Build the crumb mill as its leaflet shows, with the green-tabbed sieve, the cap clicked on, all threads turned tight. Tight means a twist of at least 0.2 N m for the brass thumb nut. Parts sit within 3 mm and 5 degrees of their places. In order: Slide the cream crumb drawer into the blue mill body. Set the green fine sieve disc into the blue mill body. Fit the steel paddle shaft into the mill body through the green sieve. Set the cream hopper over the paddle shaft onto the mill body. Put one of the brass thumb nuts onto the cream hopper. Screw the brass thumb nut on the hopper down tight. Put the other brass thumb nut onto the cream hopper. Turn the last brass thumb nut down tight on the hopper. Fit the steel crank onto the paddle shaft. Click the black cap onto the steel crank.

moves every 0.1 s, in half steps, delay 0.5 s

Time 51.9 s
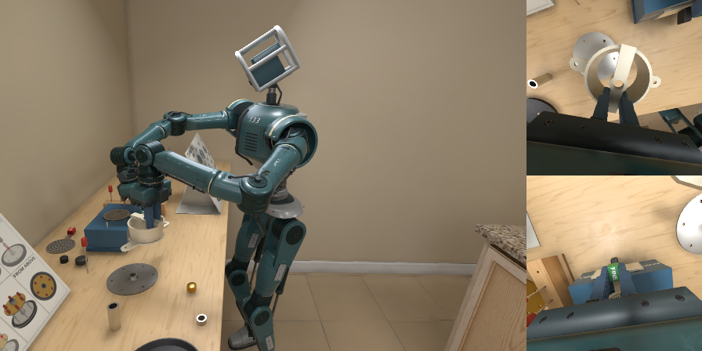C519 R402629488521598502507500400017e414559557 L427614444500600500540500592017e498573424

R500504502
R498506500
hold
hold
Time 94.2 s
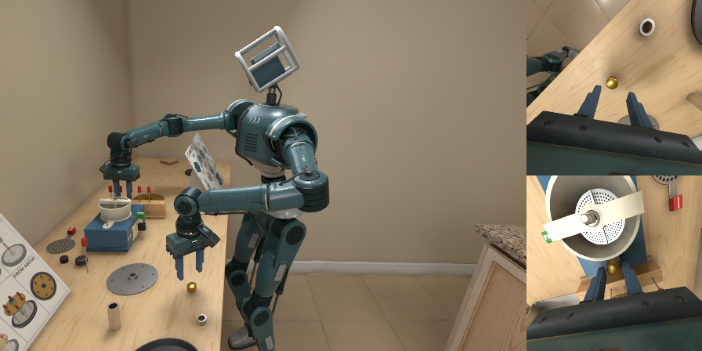C519 R380624506500600500402500481030e406565577 L458637422500600500425500434046e531565416

R500500500500380498500
R498500500500378500500
R500500500500378500500
R500500500500380500500
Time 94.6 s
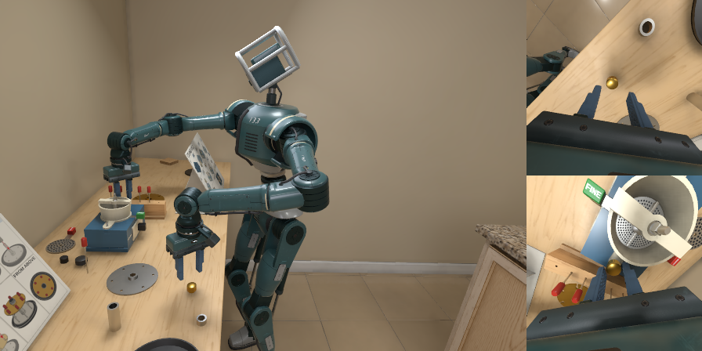C519 R380624506500600500453500412030e406564577 L458637422500600500425500434046e531565416

R500500500500380500500
R500500500500378500500
R500500500500380500500
R500500500500380500500
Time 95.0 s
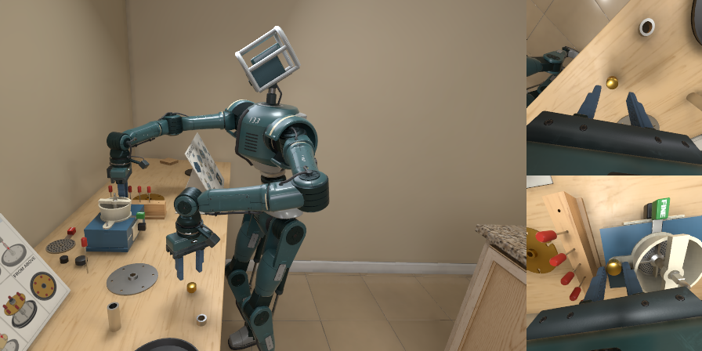C519 R380624506500600500550500413030e406563577 L458637422500600500425501434046e531565416

R500500500500378500500
R500500500502378500500
R500500500502378500500
R500500500502378498500
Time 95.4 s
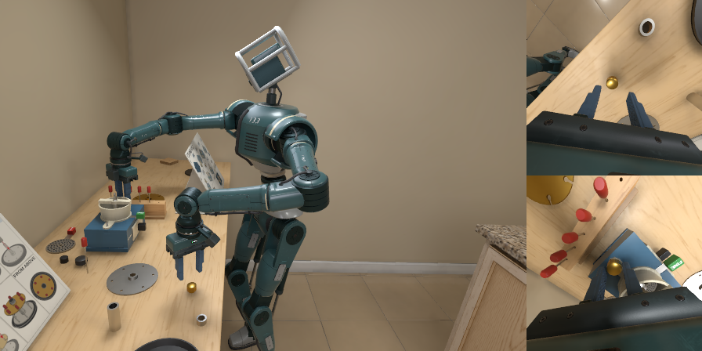C519 R380624506500600500596500472030e406563577 L458637422500600500425501434046e531565416

R500500500500378498500
R500500500500378498500
R500500500500380500500
R500500500500380500500
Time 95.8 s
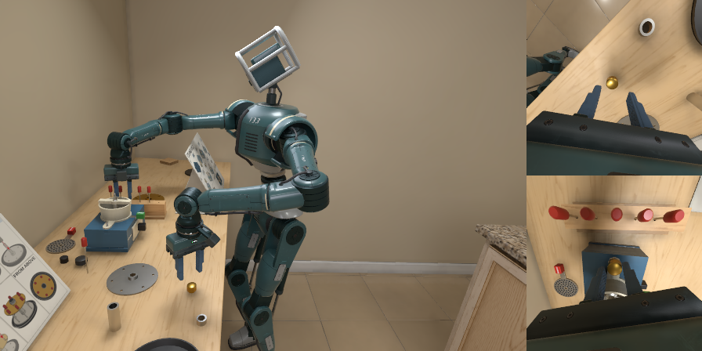C519 R380624506500600500582500558030e406562577 L458637422500600500425501434046e531565416

R500500500500378500500
R500500500500380500500
R500502500502388500500
R500512500502428500500
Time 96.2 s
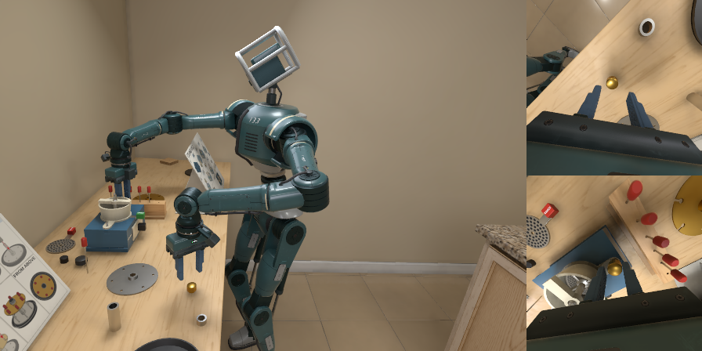C519 R379624507500600500507500600030e406562577 L458637422500600500425501434046e531565416

R500522500500474500500
R500518500
hold
R500500500
